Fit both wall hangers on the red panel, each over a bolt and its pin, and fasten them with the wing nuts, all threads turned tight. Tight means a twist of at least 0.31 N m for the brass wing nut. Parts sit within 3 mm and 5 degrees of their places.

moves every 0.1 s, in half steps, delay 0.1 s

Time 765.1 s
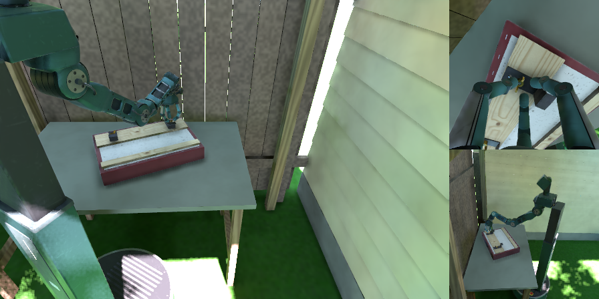C537 R437670550501600500551499414026t500479653i518511652m481511652e420623473

R498498511502402500500
R495498507504416499500
R496498503505428497500
R495496503509424494500
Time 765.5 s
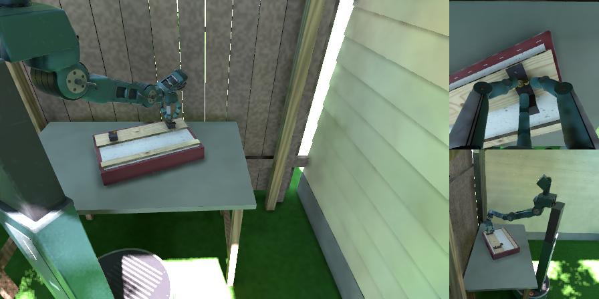C537 R437669552501600503595500470026t500479653i518511652m481511652e427604485

R492496502516410488500
R490496500519400484500
R489498496516396480500
R489496498512396479500
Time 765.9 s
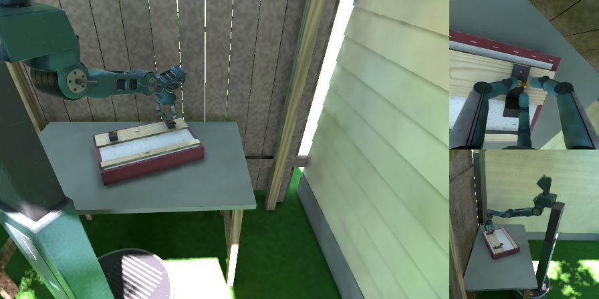C537 R435669553505598517592488538026t500479653i518511652m481511652e425597489

R489498496505396476500
R489498496501398475500
R491500496497398476500
R491502494493398477500
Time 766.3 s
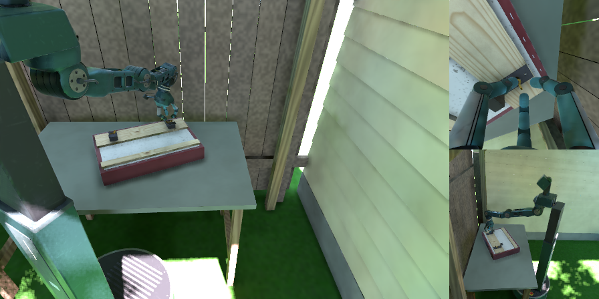C537 R433669552506597524538476589026t500479653i518511652m481511652e419595492

R492502493487398478500
R494512493488412480500
R497524496493442487500
R499534494501482496500
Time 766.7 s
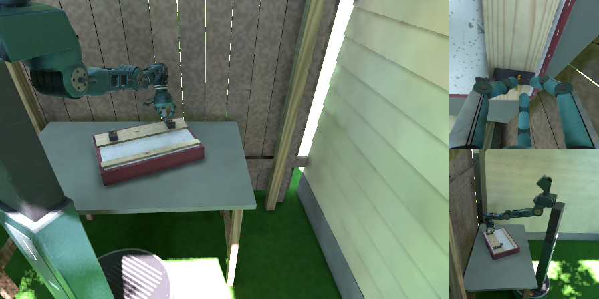C537 R432670551505598520479481596026t500479653i518511652m481511652e413595493

R502520502509524502500
R503508504511560512500
R505498505512586520500
R507498505511600524500
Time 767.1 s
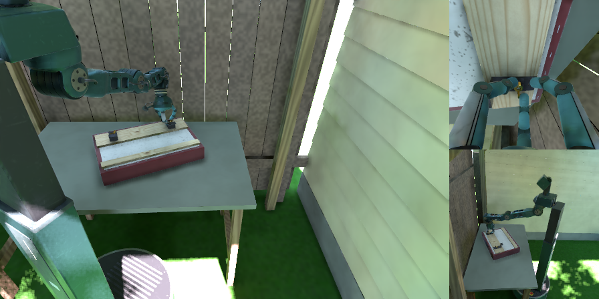C537 R432674551507597524504475597026t500478653i518511652m481511652e414598492

R509498504508606527500
R511498504504608528500
R511500504498608529500
R513502501494608528500
